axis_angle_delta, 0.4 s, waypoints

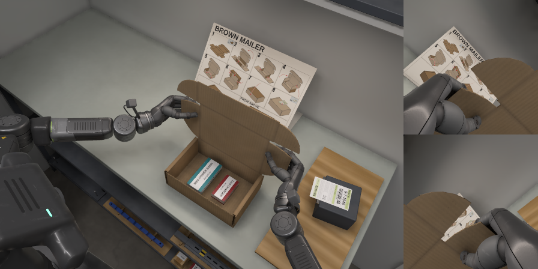R 581 -189 1058, 50 86 -6, 87 -50 3, 16, tips 15 31 125, 21 62 126, 4 62 125, -12 63 122, -28 65 110. L 601 92 1058, 36 -93 -6, -93 -36 -2, 16, tips 15 -32 125, 21 -62 125, 4 -63 125, -13 -63 121, -27 -65 110. Base. Camera 15 -280 1832, 53 31 -79, 51 -86 1

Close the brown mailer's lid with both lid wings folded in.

right position: -0.8 0.2 -0.3; rotation: -0.02 -0.05 -1.00 27.2; gripper: 1.6; thumb: 0.0 0.1 -0.1; index: 0.0 -0.1 -0.1; middle: 0.0 0.0 0.0; ring: 0.0 0.0 0.0; little: 0.0 0.0 0.0
left position: -0.8 0.0 -0.2; rotation: 0.02 -0.07 1.00 27.4; gripper: 1.6; thumb: 0.0 0.1 -0.1; index: 0.0 0.0 0.0; middle: 0.0 0.0 -0.1; little: 0.0 0.0 0.0
base: 0.0 0.0 0.0
